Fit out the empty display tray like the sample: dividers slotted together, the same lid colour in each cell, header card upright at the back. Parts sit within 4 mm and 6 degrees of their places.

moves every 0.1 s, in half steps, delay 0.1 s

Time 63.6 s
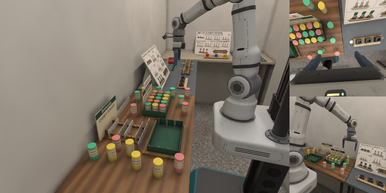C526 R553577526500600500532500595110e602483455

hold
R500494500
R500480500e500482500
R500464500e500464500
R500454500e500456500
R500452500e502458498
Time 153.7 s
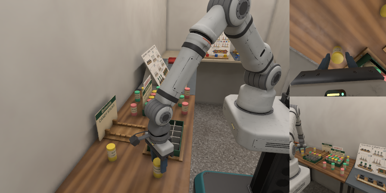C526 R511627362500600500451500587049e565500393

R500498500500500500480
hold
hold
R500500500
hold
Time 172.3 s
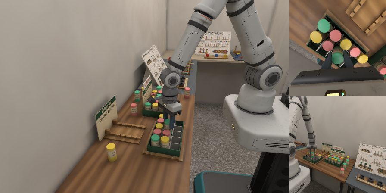C526 R526620412500600500451500587035e575483420

R500524500
R502514500
R500508500500500500515
hold
hold
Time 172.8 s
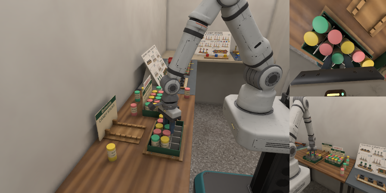C526 R526626412500600500451500587035e570486419

hold
hold
hold
R500496500
R500478500
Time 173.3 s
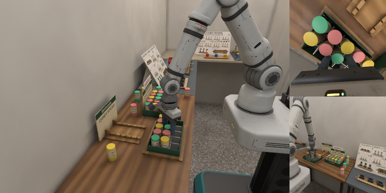C526 R526626412500600500451500587050e570486419

R498458502
R493436517
R481426535
R465436562
R454452580
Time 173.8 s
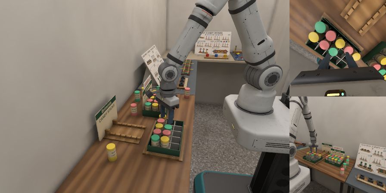C526 R522610420500600500451500587050e580480425

R445462589
R443464590
R443464588
R441466588
R441472590
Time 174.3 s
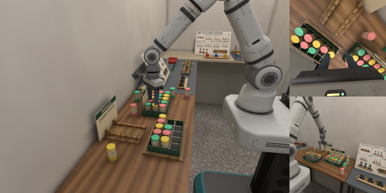C526 R508601441500600499451501587050e578481434

R443476592
R444480594
R446484597
R453490600
R457494602
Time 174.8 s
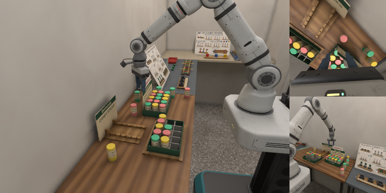C526 R492595470500600500451501587050e568489448

R465508602
R473524601
R482546596
R492560590
R499564585
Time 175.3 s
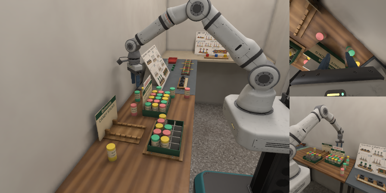C526 R486602494500600499451501587050e561499459

R504560578
R507548562
R507534543
R503516522
R501504506
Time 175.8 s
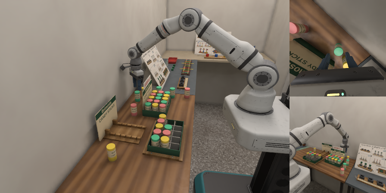C526 R487615511500600500451500587050e557511471

hold
hold
hold
R500528500
R500556500
R500556500
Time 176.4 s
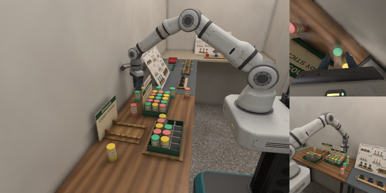C526 R487617511500600500451500587050e556512471

R500536500
R500520500
R500512500
R500506500
hold
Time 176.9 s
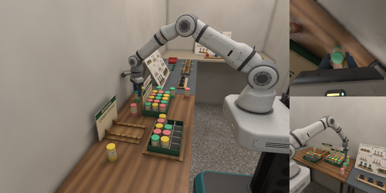C526 R486627512500600500451500587050e554517473

R500500500500500500480
R500500500
hold
hold
hold
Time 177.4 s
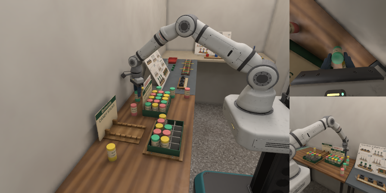C526 R486627511500600500451500587035e554518473

hold
R500496500500500500494
R499480496
R498460490
R494440475
R489428457
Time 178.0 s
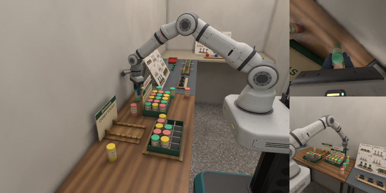C526 R486623511500600500451500587034e555515472

R485426440
R485432425
R488456411
R490482398
R496496395
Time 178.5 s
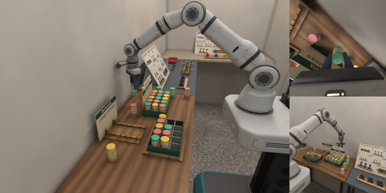C526 R483606493500600500451500587034e558504460

R504498394
R516496396
R525496397
R533496400
R542498405
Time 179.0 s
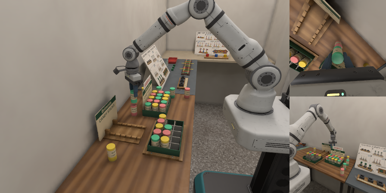C526 R485605464500600500451500587034e560496446

R555498411
R564498415
R571496422
R576496428
R583498435
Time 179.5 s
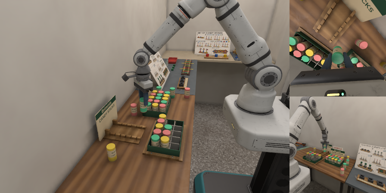C526 R502605438500600500451500587034e573484433

R588498440
R587498448
R580500457
R566506470
R546508481
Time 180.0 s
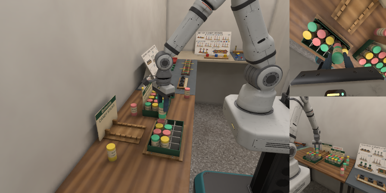C526 R522605425500600500451500587034e585477427

R523506490
R508502497
hold
hold
R500522500
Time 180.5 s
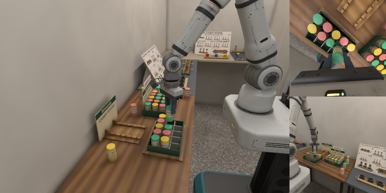C526 R529606422500600500451500587034e588476426

R500546500
R500558500
R500556500
R502550500
R502544500
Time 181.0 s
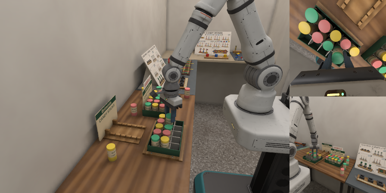C526 R529619422500600500451500587034e579481426

R500534500
R500524500
R500514500
R500508500500500500515
R500504500
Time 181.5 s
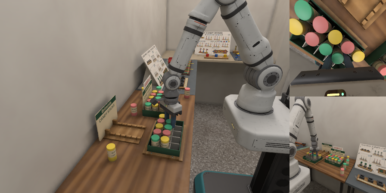C526 R529626422500600500451500587034e572485425

hold
hold
hold
hold
R500496500
R500480500
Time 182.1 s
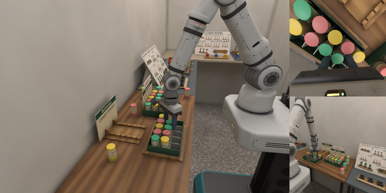C526 R529626422500600500451500587049e571485425

R498460502
R483444511500504500500
R463440524500510500500
R435462536500516500500
R412488544500520500500
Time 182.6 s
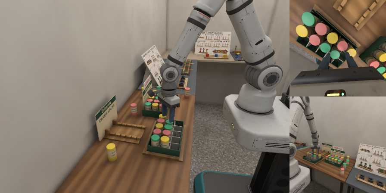C526 R525615425500600500454500589049e578481427

R400502546500524500500
R400504548500524500500
R407502551502524502500
R410502558502524502500
R420502569500524500500
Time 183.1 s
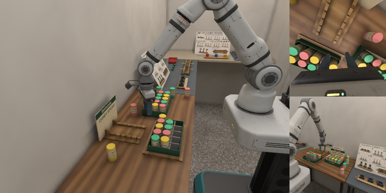C526 R497614439500600500476500597049e562492435

R431504579500524500500
R451502588500522502500
R469502588500520502500
R485500573500516502500
R494502554500512500500
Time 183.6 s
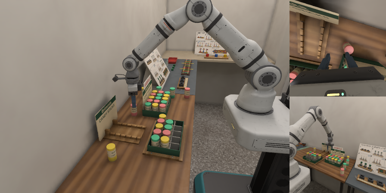C526 R484615459500600500495500600049e556500444

R498500529
R499500508502502500500
hold
hold
R503530504
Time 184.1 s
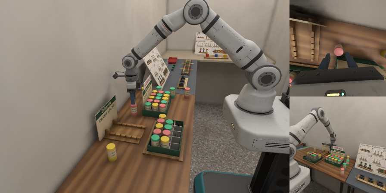C526 R483615466500600500501500600049e555502448

R501558508
R501556506
R500536502
R502520500500500502500
R500512500
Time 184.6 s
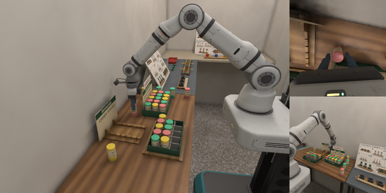C526 R483625467500600500501500600049e551507450

R500506500
hold
hold
R500498500500500500480
hold
hold
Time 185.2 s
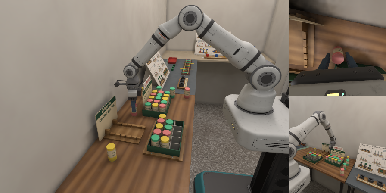C526 R483627467500600500501500600049e551508450

hold
hold
hold
R500496500
R502480498500500500494
R503458493500498500500
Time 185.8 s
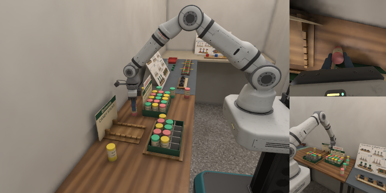C526 R483627467500600500501500600035e551507449

R509436478500494500500
R514422461500490500500
R522418446500488500500
R533426436500484498500
R547456426500480498500
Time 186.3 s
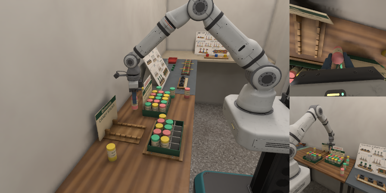C526 R486610460499600500494499600035e559497444

R562484418500476500500
R575498422498474500500
R585500432498476498500
R593500447500476498500
R599500459500474500500
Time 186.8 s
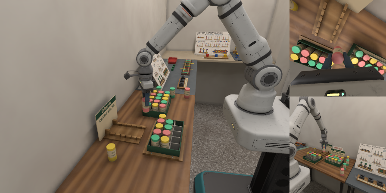C526 R503604439500600500473500596035e573484434

R601498472500476500500
R597500483500478498500
R576506492500482498500
R552510496500488498500
R526506500
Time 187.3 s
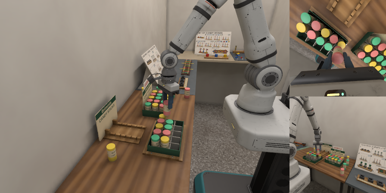C526 R530605432500600500452499588035e589475430

R508502501500498500500
hold
hold
R500522500
R502546500
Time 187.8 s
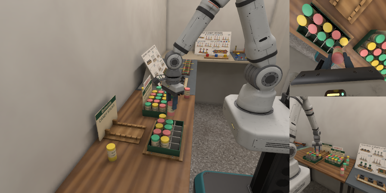C526 R532606432500600500451500587035e590475431

R500558500
R500556500
R502550500
R500542500
R500532500
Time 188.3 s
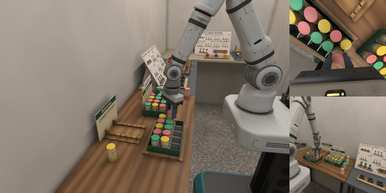C526 R532620432500600500451500587035e578481431

R500524500
R500516500
R500508500500502500515
R500502500
hold
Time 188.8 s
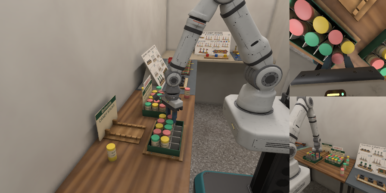C526 R532626432500600500452500587038e573484431

hold
R500496500
R500480500
R503460504
R511444521
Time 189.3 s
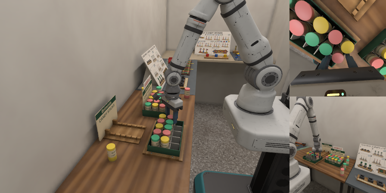C526 R532624432500600500452500587050e574483431

R519440542
R531460568
R542486589
R546500600
R546502602
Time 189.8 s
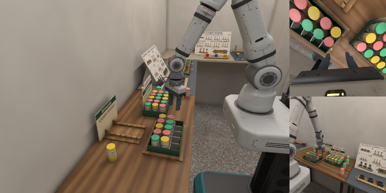C526 R538613446500600500452500587050e587476437

R546502600
R546502600
R546504600
R546504600
R546502600
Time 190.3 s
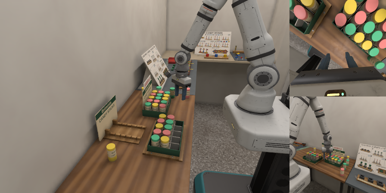C526 R551614473500600500452500588050e593476450

R546502602
R546502602
R546504600
R543504597
R542502591
